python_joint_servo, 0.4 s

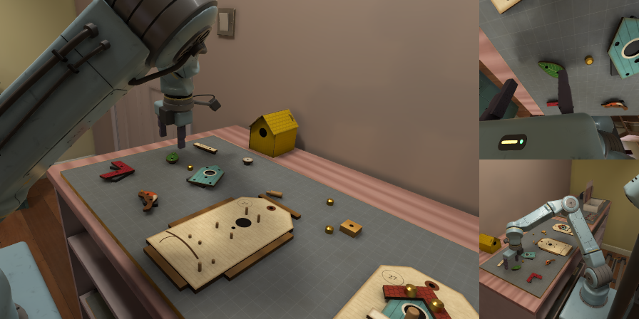R joints 36 45 79 108 -71 76 -142, 516 124 65, 7 7 -100, 1 -100 -7, 72. Torso joints 350. Base. Camera 132 -457 332, 65 64 -40, 72 -69 7
arm.servo_j([0.635, 0.784, 1.381, 1.880, -1.231, 1.333, -2.483])
arm.gripper.move(0.072)
torso.move(0.350)
base.move(0.000, 0.000, 0.000)

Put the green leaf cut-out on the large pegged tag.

arm.servo_j([0.615, 0.765, 1.349, 1.870, -1.194, 1.340, -2.322])
arm.gripper.move(0.040)
